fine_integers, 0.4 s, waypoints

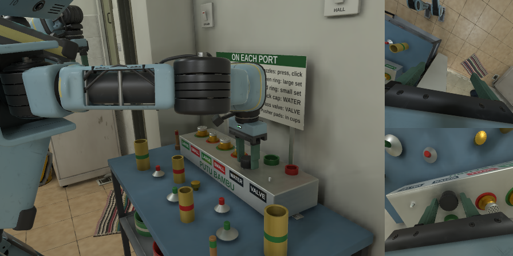R 527 -396 107, 1 0 -100, 24 97 0, 53. L 362 300 347, 0 1 -100, 0 100 1, 110. Base. Camera -90 -898 463, 61 73 -30, 75 -66 -7
52706,-39634,10681,3822,31126,-42,5293,36229,29975,34673,-20,31383,91,11000,0,0,0

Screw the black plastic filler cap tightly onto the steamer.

52712,-39599,10677,-3988,31139,-124,1293,36240,29992,34639,-23,31382,89,11000,-8,-9,-1
